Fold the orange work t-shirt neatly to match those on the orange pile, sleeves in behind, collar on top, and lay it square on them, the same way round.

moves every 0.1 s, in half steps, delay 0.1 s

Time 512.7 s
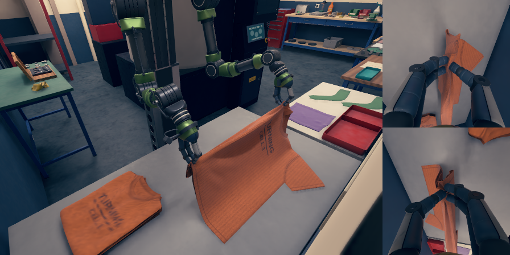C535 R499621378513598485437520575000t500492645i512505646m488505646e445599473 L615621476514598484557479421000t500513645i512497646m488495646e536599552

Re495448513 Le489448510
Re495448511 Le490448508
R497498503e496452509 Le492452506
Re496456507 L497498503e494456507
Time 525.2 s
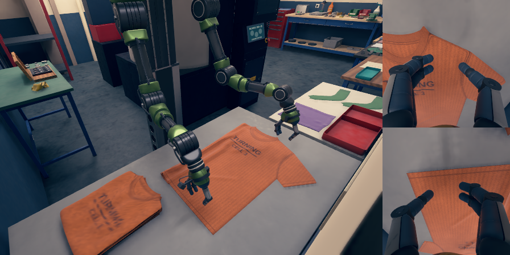C535 R504665370500600500438500578049t500466646i512532647m488532646e453607461 L624665464500600501560500420048t500533646i512467647m488468647e550606537

R498550501e501554496 L500550502e502554499
R498540501e501554496 L500540502e502554499
R498528501e501540496 L500526502e502540499
hold
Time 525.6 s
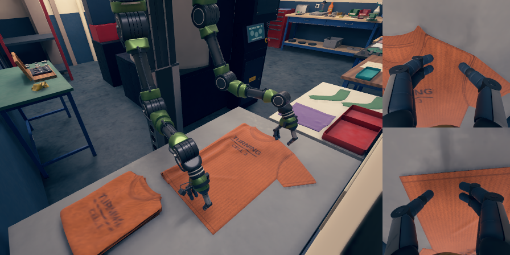C535 R504673370500600500438500578049t500466646i512532647m488532646e453616461 L624673464500600501560500420048t500533646i512467647m488468647e550615537

hold
hold
hold
R500512502 L498512501
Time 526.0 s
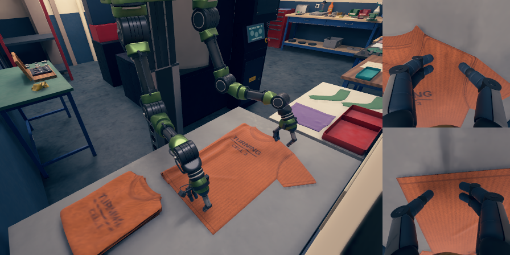C535 R504675370500600500438500578049t500466646i512532647m488532646e453619461 L624675464500600501560500420048t500533646i512467647m488468647e550618537

R500524502 L497524503
R500532502 L497532503
R498532501 L499530506498500501500
R498526501 L499524506
